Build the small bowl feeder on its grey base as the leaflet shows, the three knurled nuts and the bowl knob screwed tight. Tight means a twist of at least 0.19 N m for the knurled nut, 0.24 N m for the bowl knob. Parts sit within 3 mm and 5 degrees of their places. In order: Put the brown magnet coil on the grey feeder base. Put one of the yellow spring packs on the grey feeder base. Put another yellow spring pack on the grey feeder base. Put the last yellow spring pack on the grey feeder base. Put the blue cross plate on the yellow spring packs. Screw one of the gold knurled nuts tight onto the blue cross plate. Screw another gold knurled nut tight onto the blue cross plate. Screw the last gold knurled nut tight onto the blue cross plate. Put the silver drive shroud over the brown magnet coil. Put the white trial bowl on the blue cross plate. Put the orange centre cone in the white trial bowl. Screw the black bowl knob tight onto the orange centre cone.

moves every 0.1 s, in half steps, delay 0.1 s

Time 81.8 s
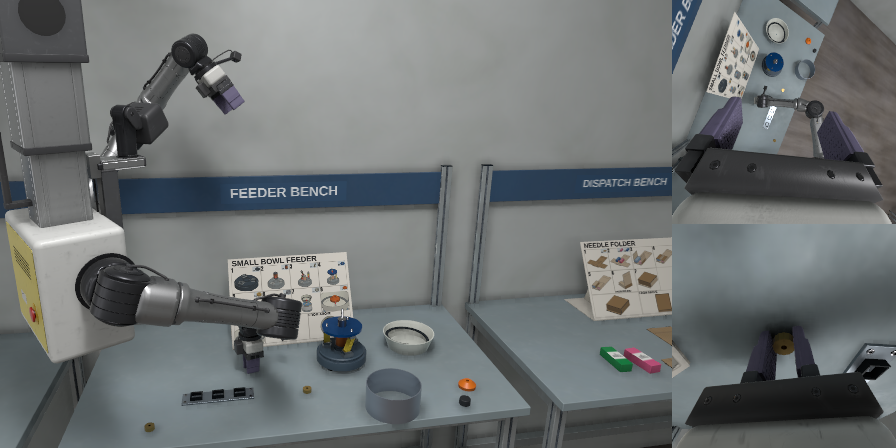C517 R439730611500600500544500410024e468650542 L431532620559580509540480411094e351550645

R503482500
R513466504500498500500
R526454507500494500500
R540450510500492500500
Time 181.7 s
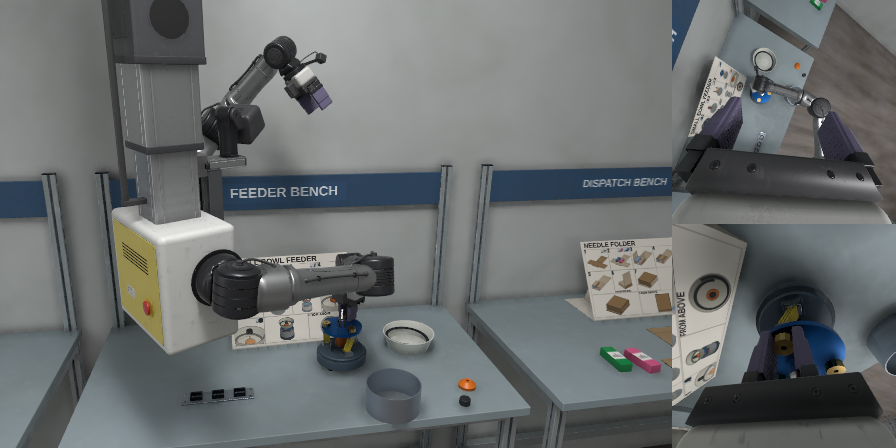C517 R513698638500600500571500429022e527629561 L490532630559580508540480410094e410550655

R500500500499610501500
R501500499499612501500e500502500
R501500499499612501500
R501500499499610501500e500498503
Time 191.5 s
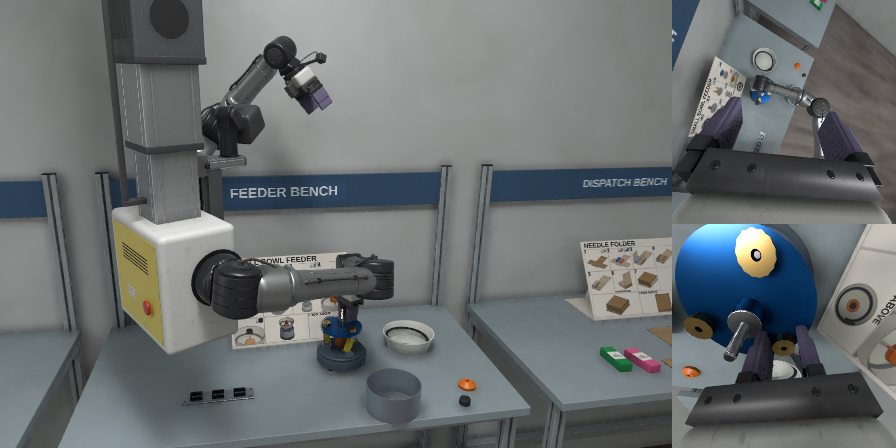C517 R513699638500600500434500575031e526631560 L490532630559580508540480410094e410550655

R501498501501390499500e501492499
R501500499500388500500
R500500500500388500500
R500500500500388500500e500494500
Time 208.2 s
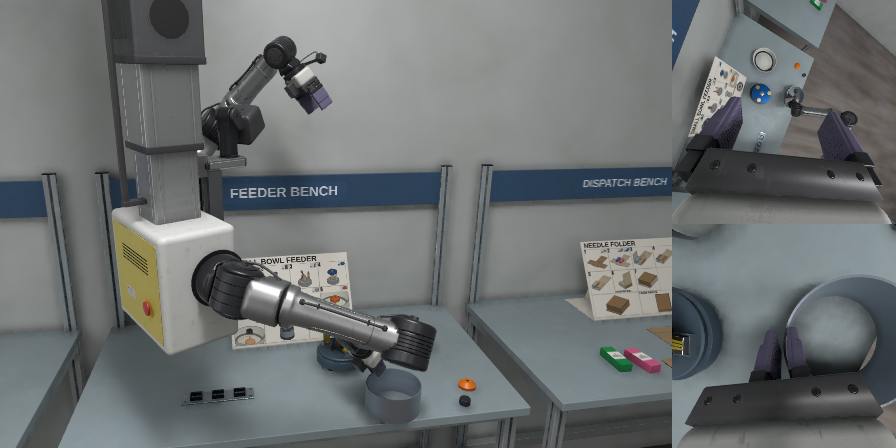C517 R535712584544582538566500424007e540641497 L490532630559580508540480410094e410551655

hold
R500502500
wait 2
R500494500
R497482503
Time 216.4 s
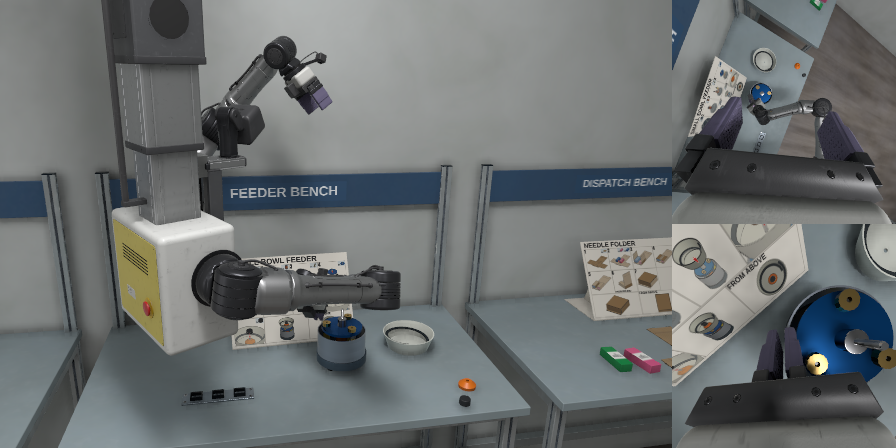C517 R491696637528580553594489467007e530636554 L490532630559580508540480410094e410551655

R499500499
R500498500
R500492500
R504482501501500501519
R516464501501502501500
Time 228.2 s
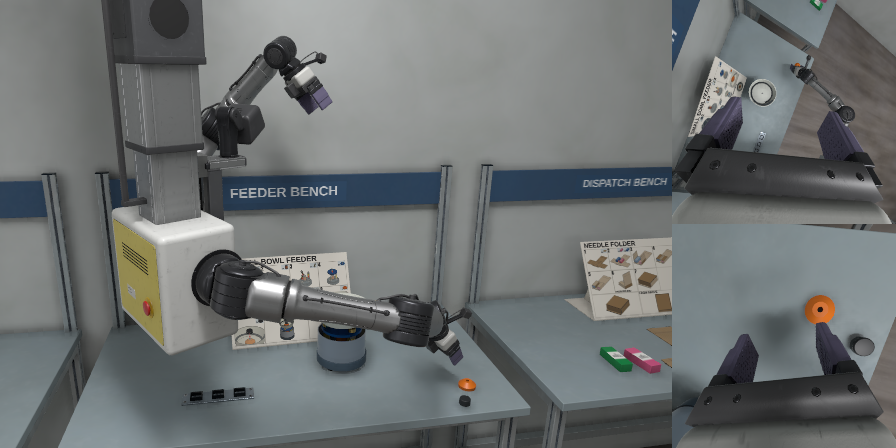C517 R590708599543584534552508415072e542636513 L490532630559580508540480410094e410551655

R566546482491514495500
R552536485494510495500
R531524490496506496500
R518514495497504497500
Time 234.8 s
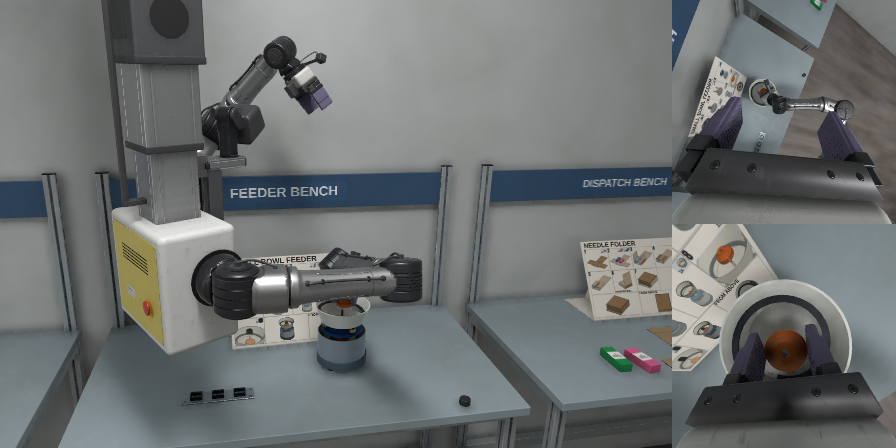C517 R510678630519584552594500466050e540621536 L490532630559580508540480410094e410551655

hold
hold
R500504500
R500510500
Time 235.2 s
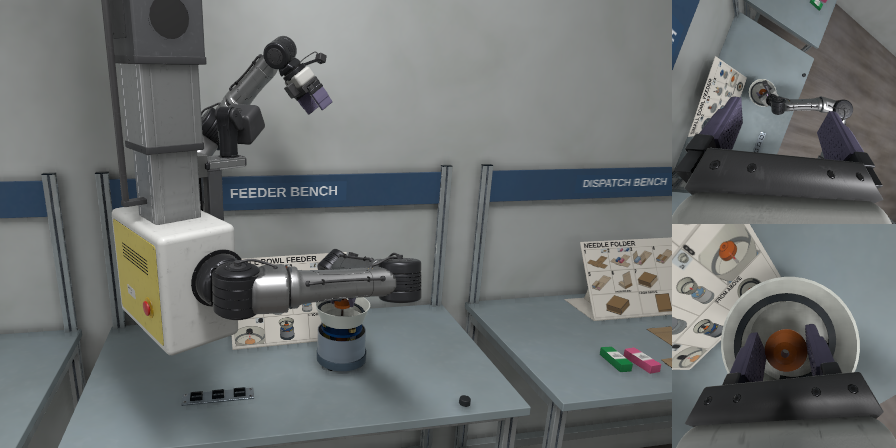C517 R510679630518584552594500467050e539621537 L490532630559580508540480410094e410551655

R500514500
R500518500
R500522500
R500526500
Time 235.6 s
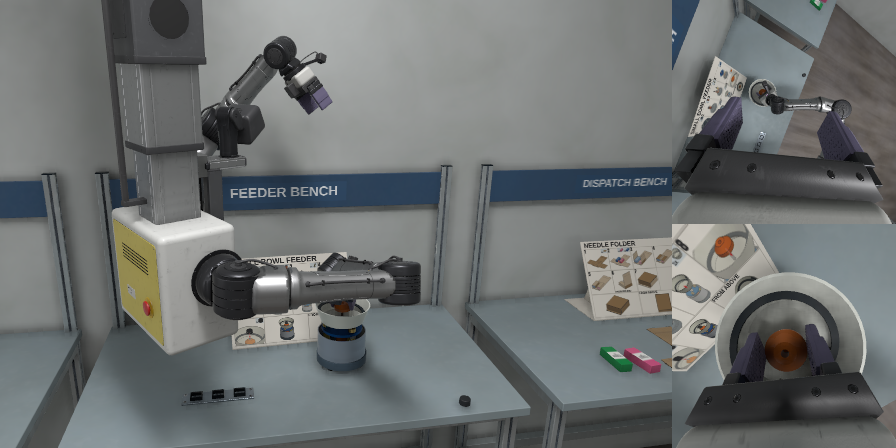C517 R509683630518584552594500467050e539623537 L490532630559580508540480410094e410551655

R500528500
R500528500
R500522500
R500514500
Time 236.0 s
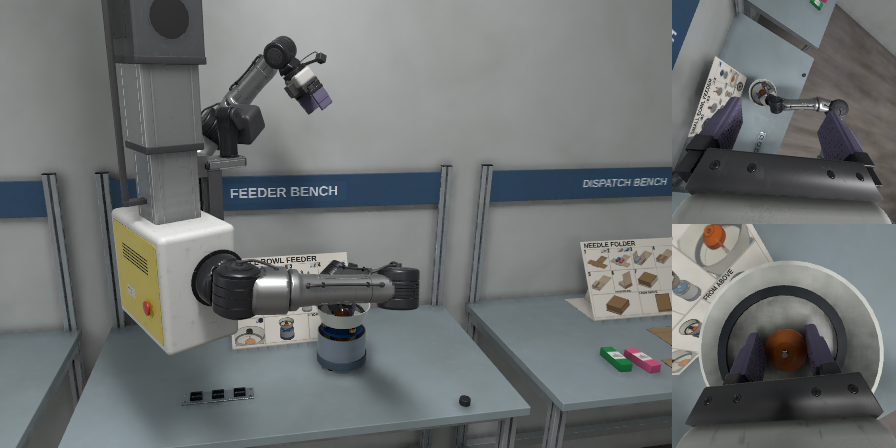C517 R509689630518584552594500467050e539627537 L490532630559580508540480410094e410551655

hold
hold
R500500500500500500514
R500500500499500501512
hold
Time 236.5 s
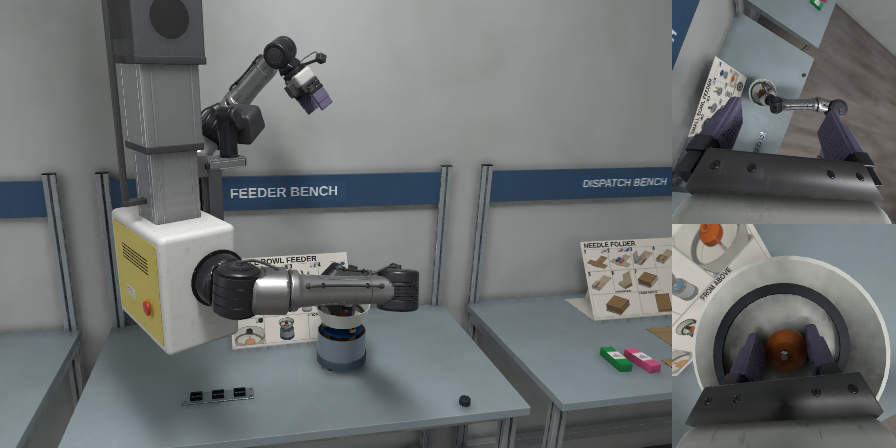C517 R509690630518584552594500467050e539628538 L490532630559580508540480410094e410551655

hold
hold
hold
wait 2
R500490500
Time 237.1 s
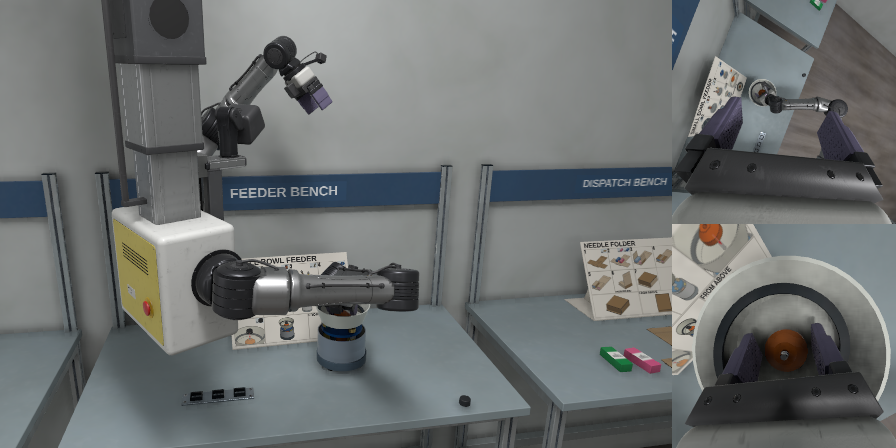C517 R509690630518584551594500467062e539628538 L490532630559580508540480410094e410551655

R501478499
R507460495500502500500
R514448491499504501490
R529444480496508507500
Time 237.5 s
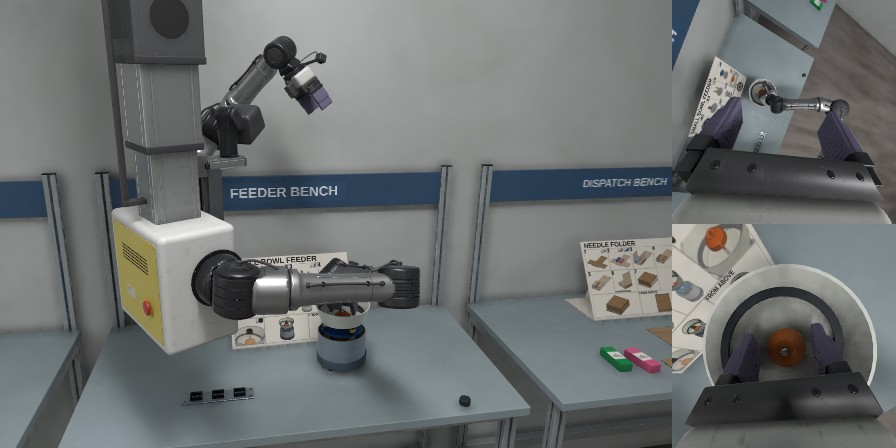C517 R510685630518584551594500467062e539625537 L490532630559580508540480410094e410551655

R545446468495514512500
R568462453492522514500
R583482443489526517500
R591502437487528520500
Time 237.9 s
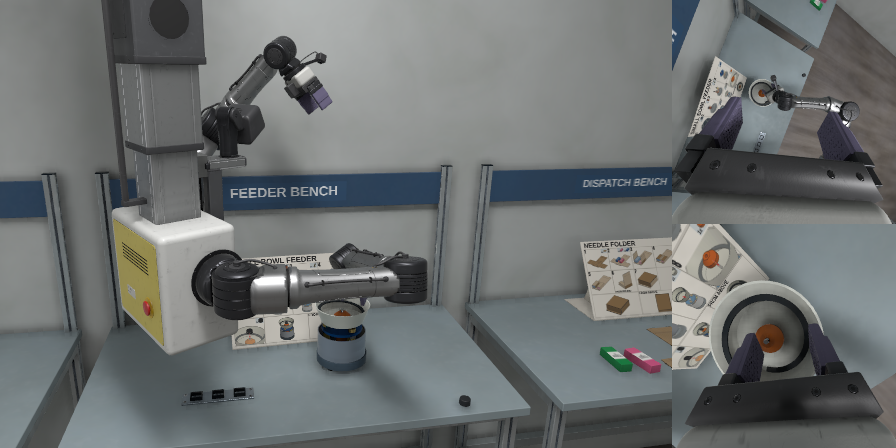C517 R520674623517587546590506457053e542618528 L490532630559580508540480410094e410551655

R592518435487528520500
R588534437488528516500
R585546440488530516500e503514459
R583556443488528516500e501512466
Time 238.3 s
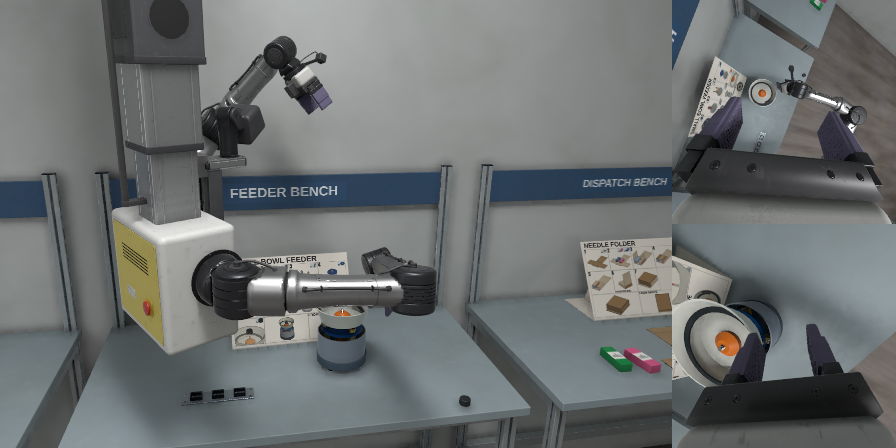C517 R539677609512593535577513438052e544619514 L490532630559580508540480410094e410551655

R581560444488528513500e500518476
R581562442488528510500
R580562443488528510500
R580564443488528510500
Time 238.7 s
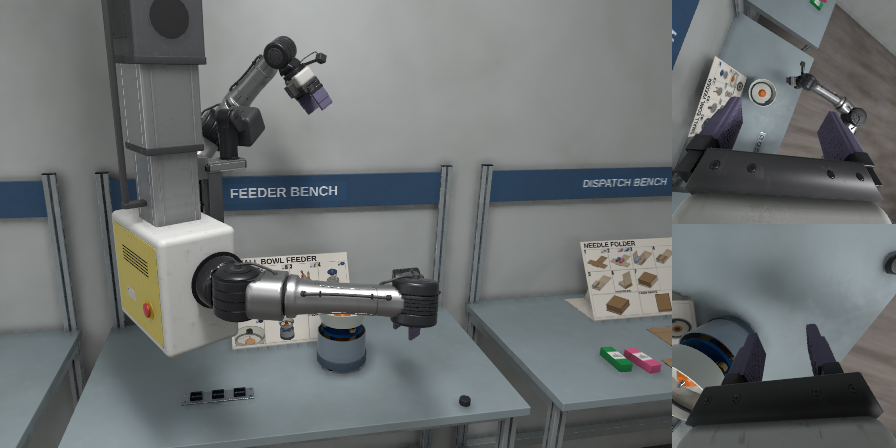C517 R557690597508597524561514422052e544623508 L490532630559580508540480410094e410551654

R578564445486528509500
R578564445486528509500
R580562446488528508500e495528520
R577560446486526506500
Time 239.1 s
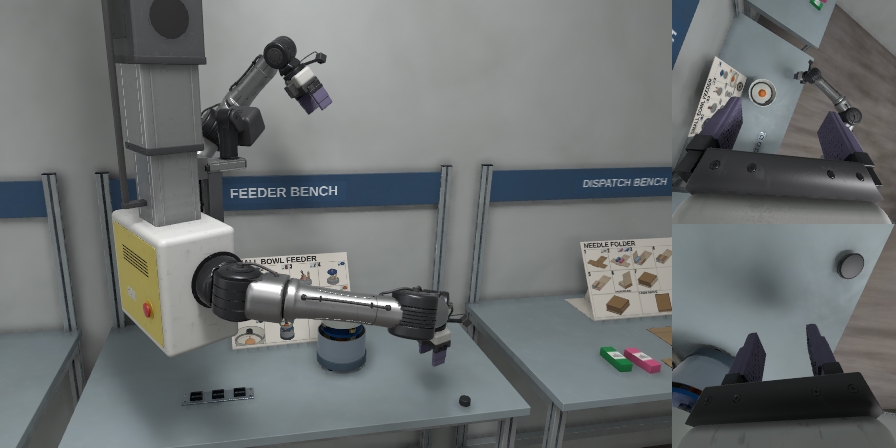C517 R574704585504599513542510410052e543630508 L490532630559580508540480410094e410551654

R572556452487524505500
R559548459489522503500
R545536468492516503500
R530524479493510502500
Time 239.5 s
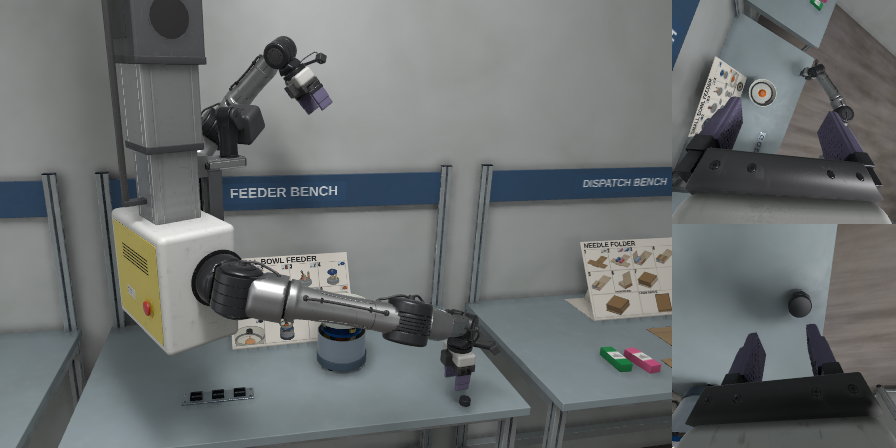C517 R590716574501600503524503403052e542637515 L490532630559580508540480410094e410551655

R518514489496506499500
R507506495
hold
R500500500500500500500
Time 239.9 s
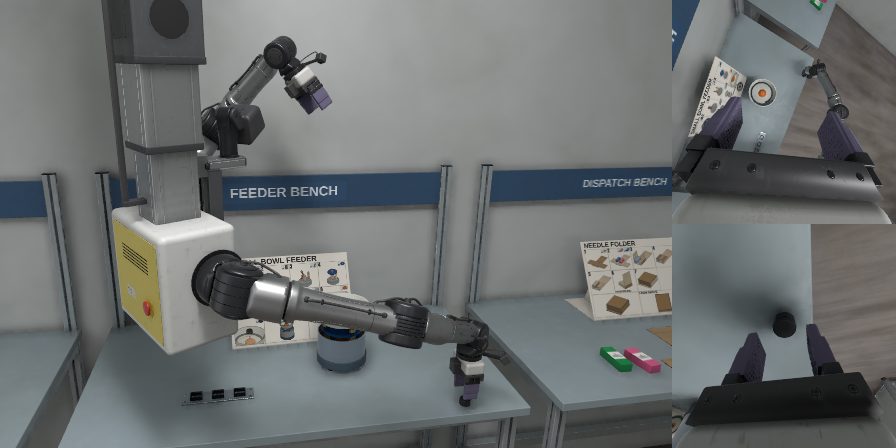C517 R594720571500600500519500402052e540641519 L490532630559580508540480410094e410551655

hold
hold
R501508501
R501518501
R501532501
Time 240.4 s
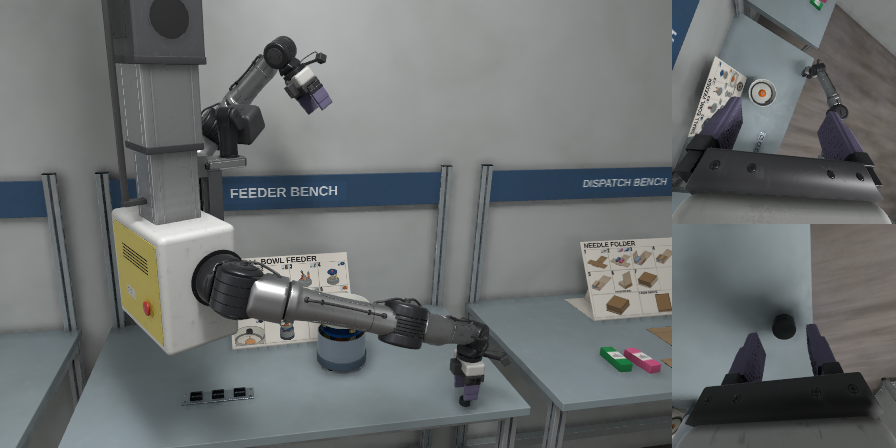C517 R595721571500600500519500402052e540641519 L490532630559580508540480410094e410551655

R500540500
R500536500
R500522500500500500460
R501510499500500500460
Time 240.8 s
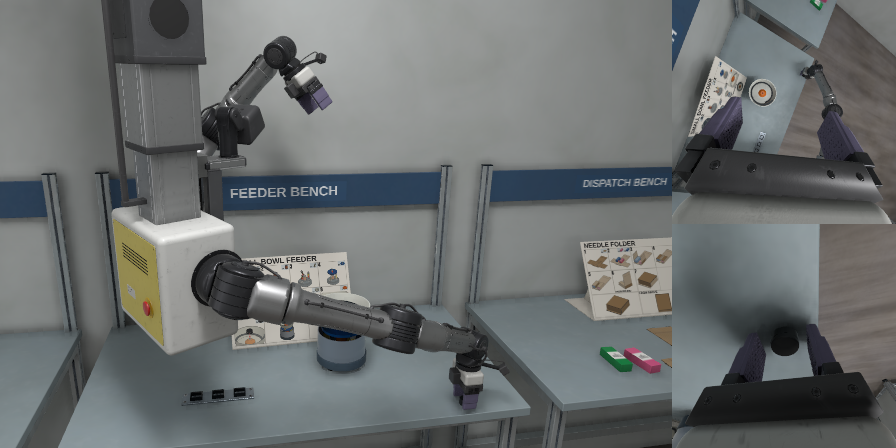C517 R595728571500600500519500402052e538647524 L490532630559580508540480410094e410551655

R501504499500500500460
R500502500
R499500501500500500460
R500500500500500500460
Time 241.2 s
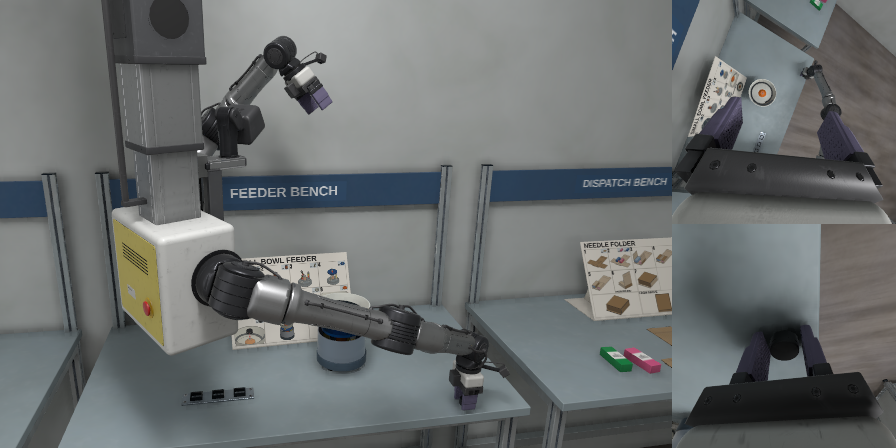C517 R595729571499600500519500402035e537648525 L490532630559580508540480410094e410551655

hold
hold
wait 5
R497494500
R496484502
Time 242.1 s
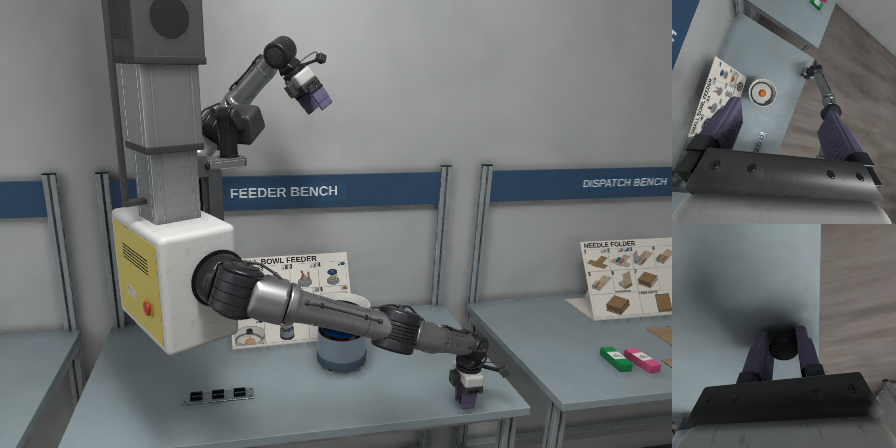C517 R595729571500600500519500402030e537648525 L490532630559580508540480410094e410551655

R492468506500496500500e513468480
R483454512500492500500
R472448518500486500500
R464450521500484500500
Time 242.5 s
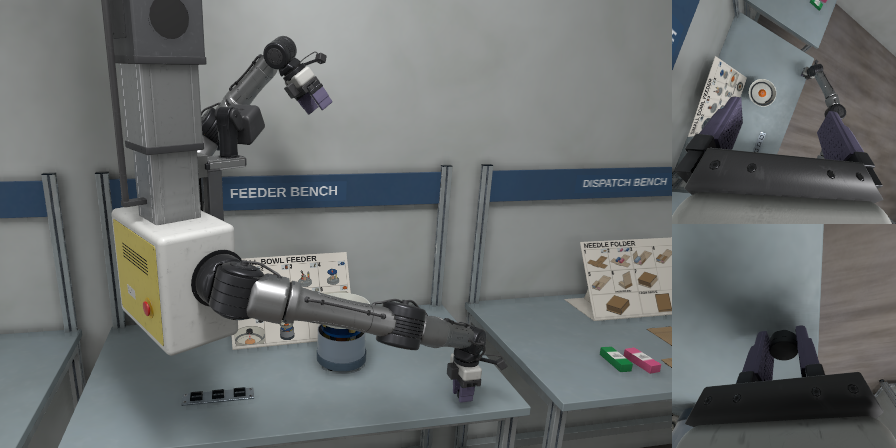C517 R593723572500600500521500402030e540642520 L490532630559580508540480410094e410551655

R468462520500486500500
R479476514500490500500
R489490509
hold
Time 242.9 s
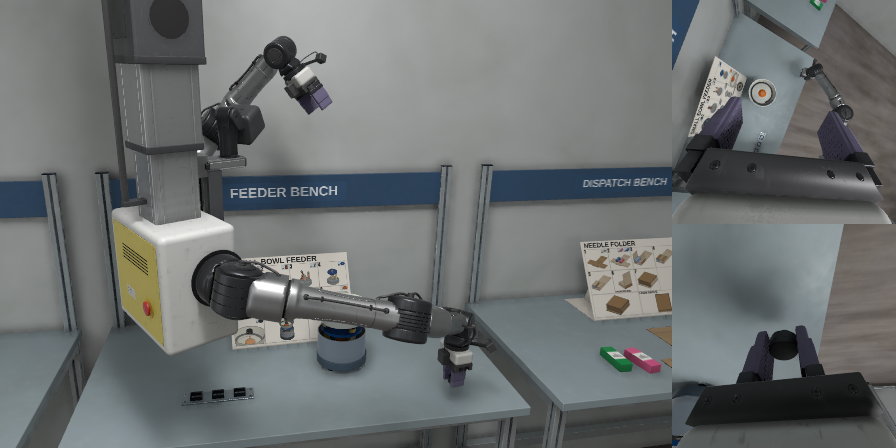C517 R586715576501600500531500405030e542636516 L490532630559580508540480410094e410551655

R500500500
hold
R500498500
R492494506500496500500
R482486513500490500500
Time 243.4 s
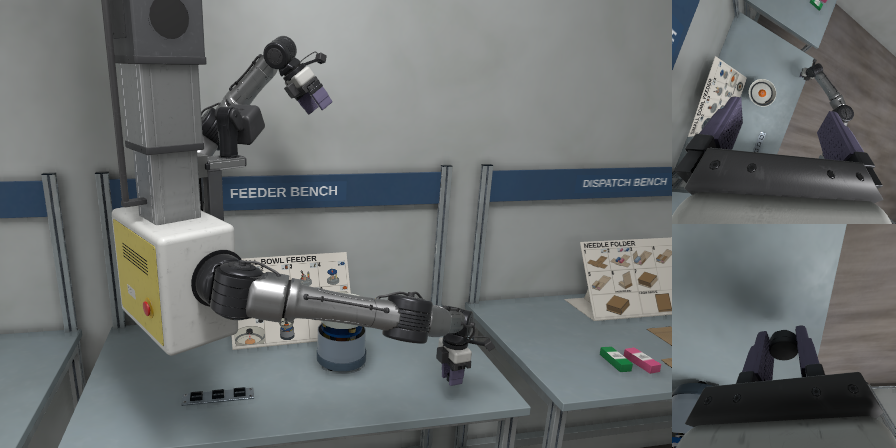C517 R586714576500600500532500405030e542636516 L490532630559580508540480410094e410551655

R466474523500484500500
R450462533501478501500
R435450544500470503500e504466498
R424442550499464501500e505460507
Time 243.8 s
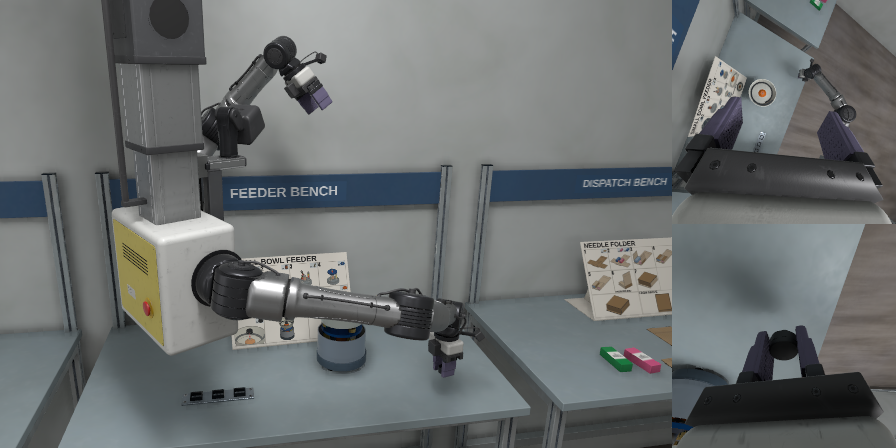C517 R579709581500600500542500409030e543632514 L490532630559580508540480410094e410551655

R420438554500462500500e503462514
R419440553500464500500e502468521
R420440554499464501500e500470530
R419440553499462501500e499470534
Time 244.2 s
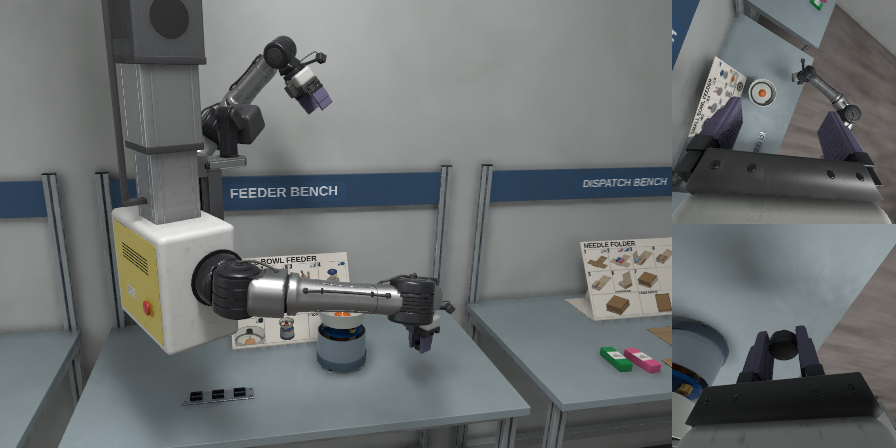C517 R562696592501600500565500424030e543624517 L490532630559580508540480410094e410551655

R420438554501462501500
R420440551501464501500
R419444553499464501500
R416454556499462501500
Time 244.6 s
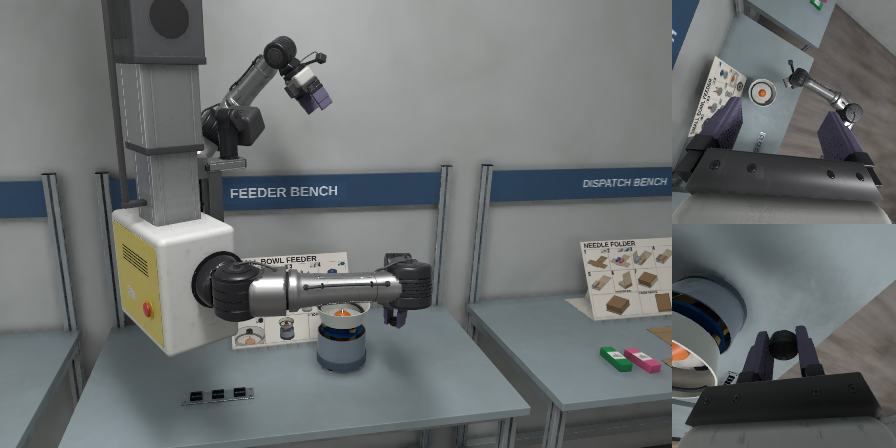C517 R544683603500600500584500445030e543618524 L490532630559580508540480410094e410551654

R415466557500460500500e485478557
R413478556500460500500e481482564
R415494557500460500500e477496569
R419506556501462501500e476504565
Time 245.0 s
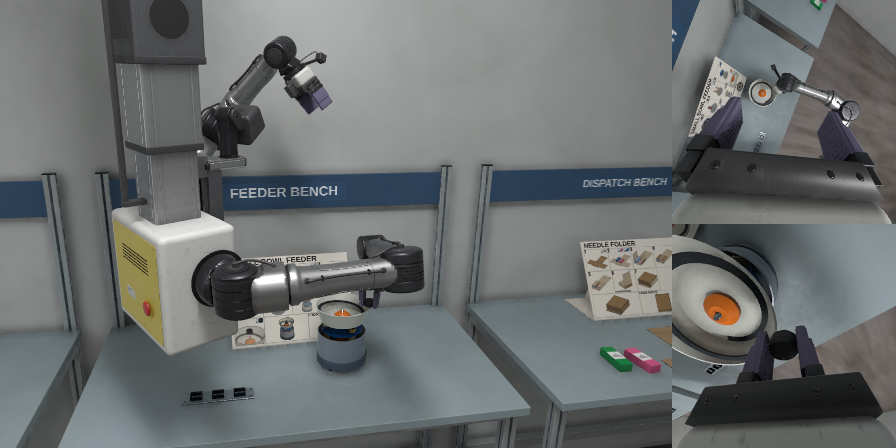C517 R526675616500600500596500472030e540614537 L490532630559580508540480410094e410551655

R432512544501470501500
R449514532500478500500
R467512521500484500500
R479508514500490500500
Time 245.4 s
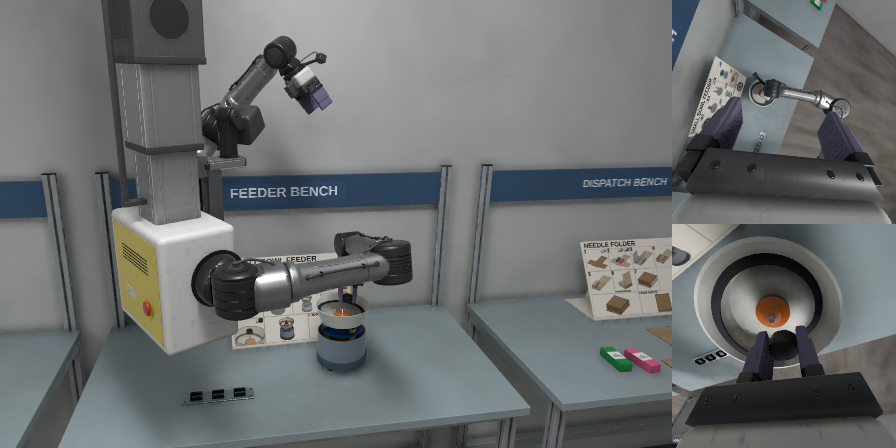C517 R511677625500600500600500495030e535615549 L490532630559580508540480410094e410551655

hold
hold
hold
hold
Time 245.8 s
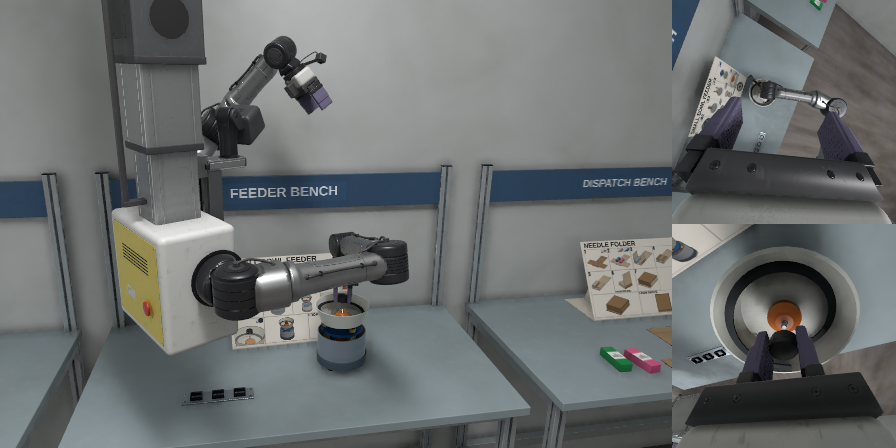C517 R508678627500600500600500500030e533616551 L490532630559580508540480410094e410551655

R500506500
R500514500
R500522500
R500526500
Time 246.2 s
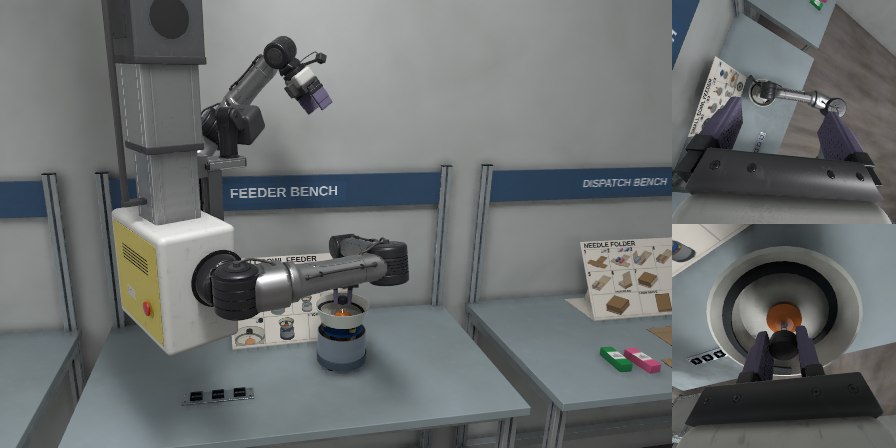C517 R508680627500600500600500500030e533617551 L490532630559580508540480410094e410551655

R500524500
R499518501
R499510501
R500508500
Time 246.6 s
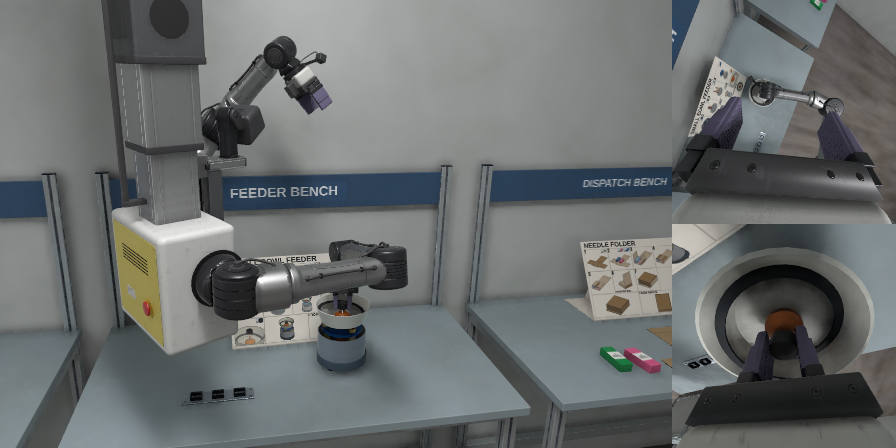C517 R508684627500600499600500500030e533620552 L490532630559580508540480410094e410551655

hold
hold
hold
R501502501500546500500
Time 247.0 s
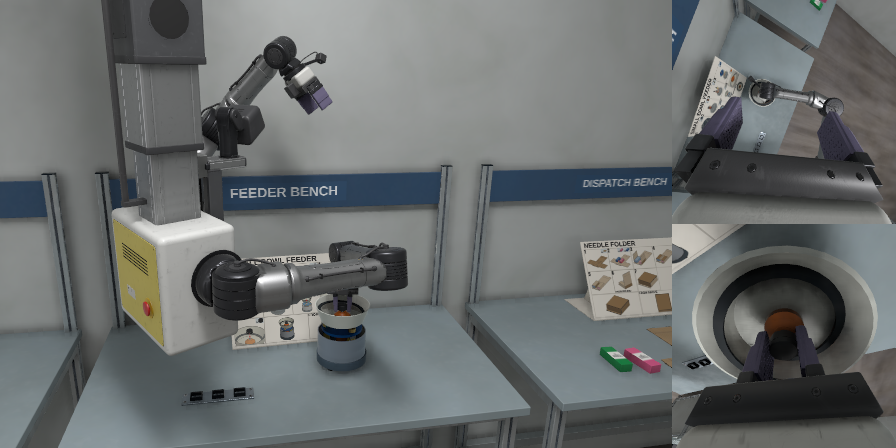C517 R508685627500600500600500500030e533620552 L490532630559580508540480410094e410551655

R501502501500592500500e500498500
R501502501500610500500
R501502501500612500500
R501502501500612500500e500502500
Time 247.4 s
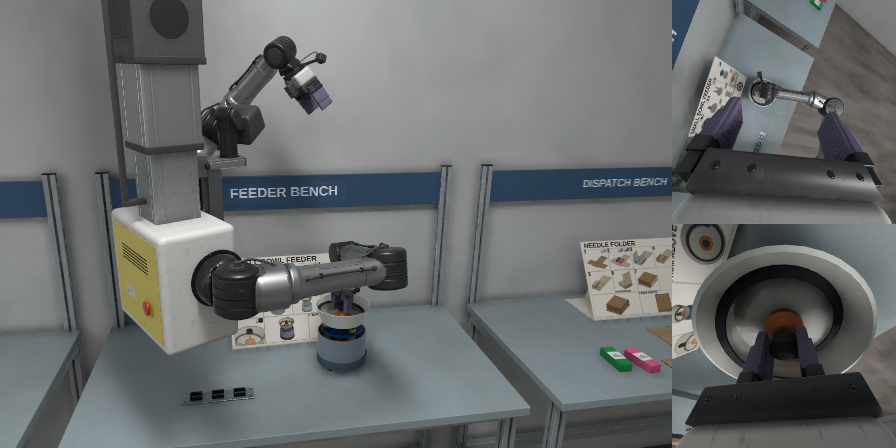C517 R508685627500600500580500440030e533620552 L490532630559580508540480410094e410551655

R501502501500612500500
R501502501500612500500
R503502500500612500500e500502500
R503502500500614500500
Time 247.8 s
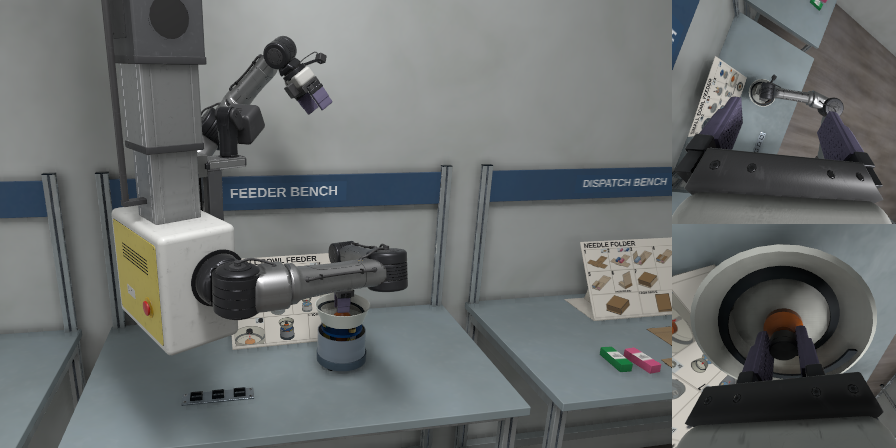C517 R508685627500600500510500400030e533621551 L490532630559580508540480410094e410551655

R503502500499612499500e500496500
R503502500497612500500
R501502499499612501500
R501502499499612501500
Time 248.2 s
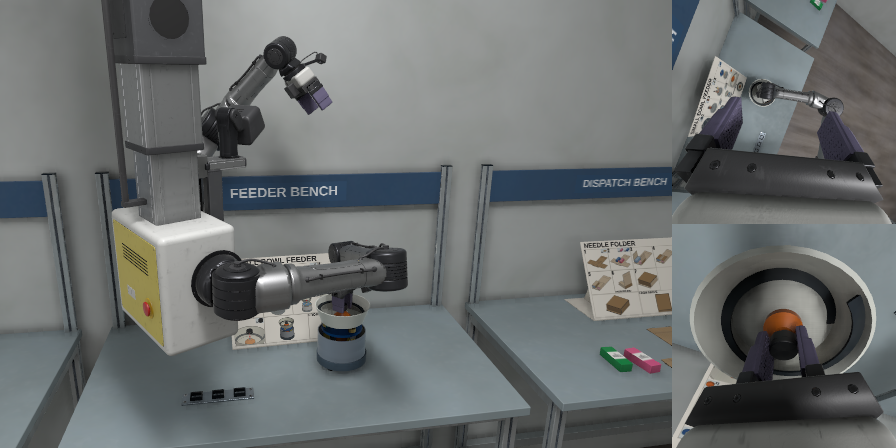C517 R508685627500600500433500426030e533621552 L490532630559580508540480410094e410551655

R501502499499612501500e500500500
R501502499499612501500
R500502497499612501500
R500502497499612501500e500504500
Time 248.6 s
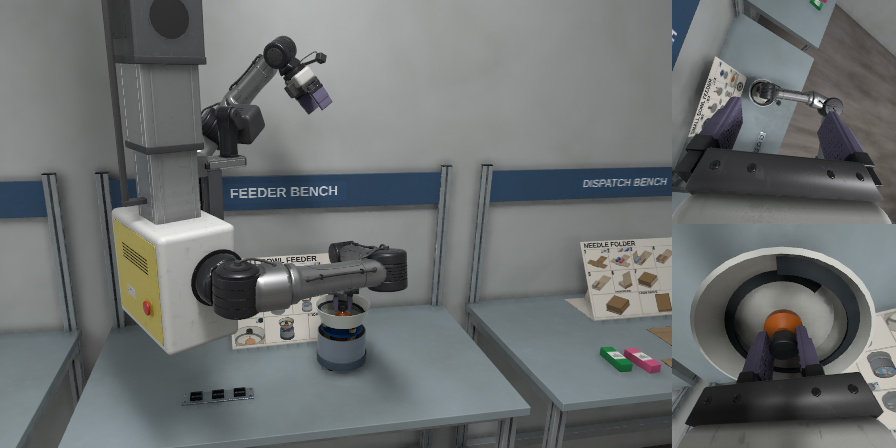C517 R508685627500600500400500500030e533621552 L490532630559580508540480410094e410550655

R500502497499610501500
R500502497499610501500
R499502499499610501500e500500500
R499502499501612501500
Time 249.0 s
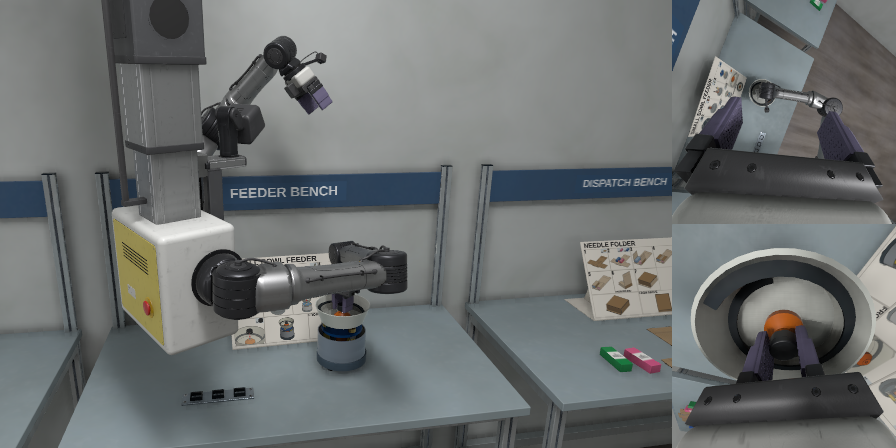C517 R509685627500600500433500574030e533622551 L490532630559580508540480410094e410550655

R499502499501610501500
R499502499500610500500e501504496
R499502499500610500500
R497502500501610501500e500504500
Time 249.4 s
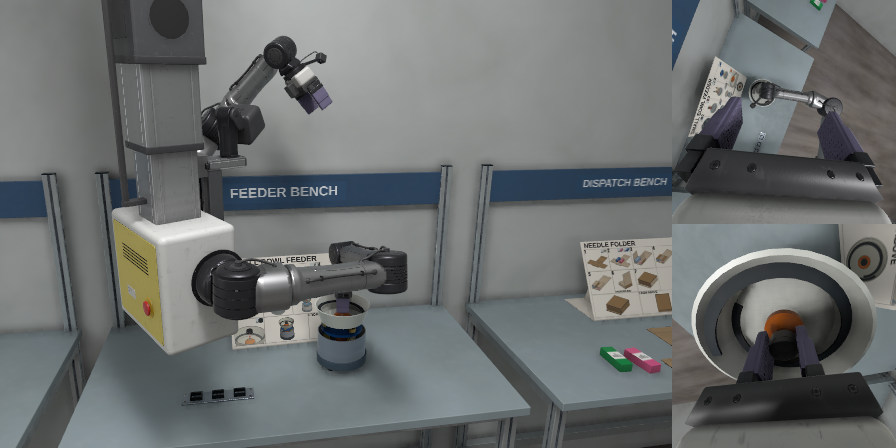C517 R509685627500600500509500600030e533623551 L490532630559580508540480410094e410551655

R497502500500604500515
R499502501500570500509
R499502501501532501500
R499502501501510501500
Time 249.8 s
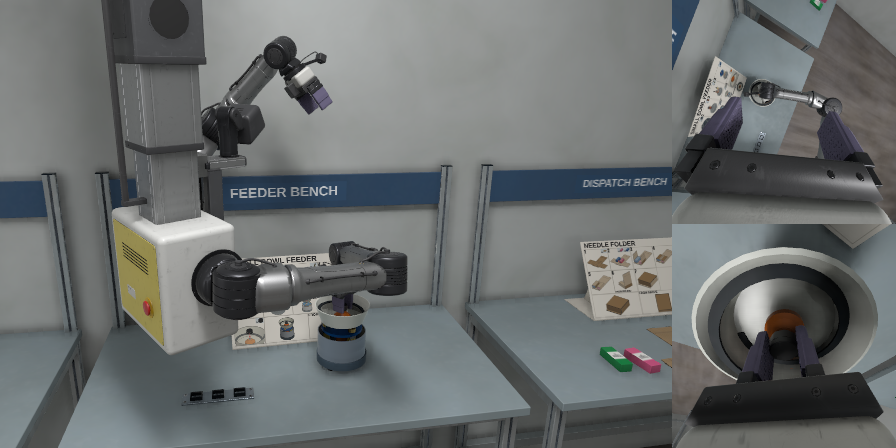C517 R509685627500600500566500576030e533623551 L490532630559580508540480410094e410551655

R500500500500494500500
R500498500500454500500e499492504
R500498500500412500500
R500500500500392500500
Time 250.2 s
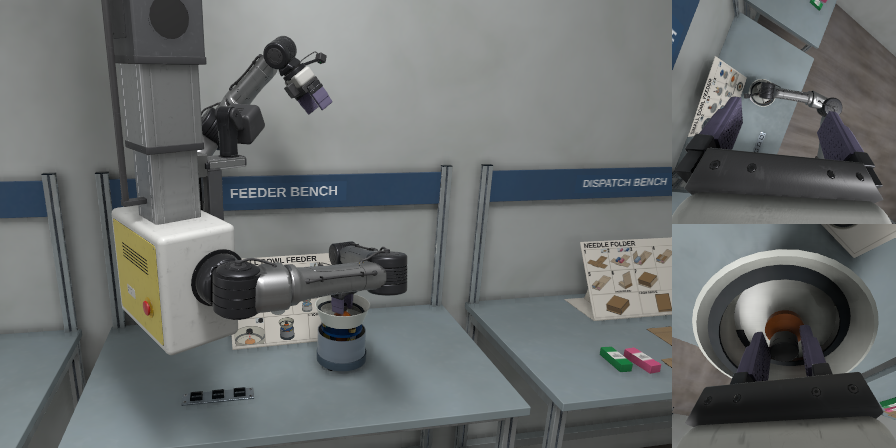C517 R508686627500600500548500588039e533623551 L490532630559580508540480410094e410550655

R500500500500388500500e500498500
R500500500501388501500
R500500500501388501500e501492499
R500500500500388500500
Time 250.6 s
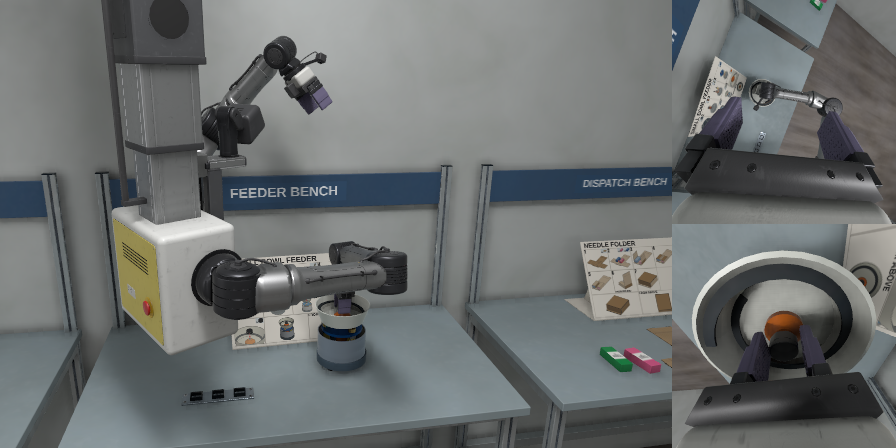C517 R508686627499600500467500594039e533623551 L490532630559580508540480410094e410550655

R500498500500390500500
R500498500500390500500e500496500
R501500499500388500500
R500500500500388500500
